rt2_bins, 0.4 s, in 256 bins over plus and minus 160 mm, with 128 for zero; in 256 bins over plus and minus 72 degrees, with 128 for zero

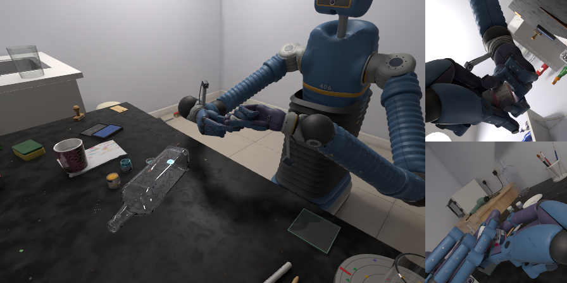R 872 54 157, -39 92 -6, 92 39 8, 3, tips 14 35 146, 18 68 142, 6 38 68, -10 36 57. L 911 54 188, 88 -44 15, 45 90 1, 3, tips 15 -28 147, 15 -53 138, 7 -38 68, -10 -36 58. Camera 1340 444 459, -59 -63 -50, -72 69 -1

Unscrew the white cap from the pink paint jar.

0 128 128 128 128 128 128 255 129 129 128 128 128 128 128 128 128 128 128 128 127 131 129 128 128 148 254 128 127 128 127 126 131 128 128 128 128 128 128
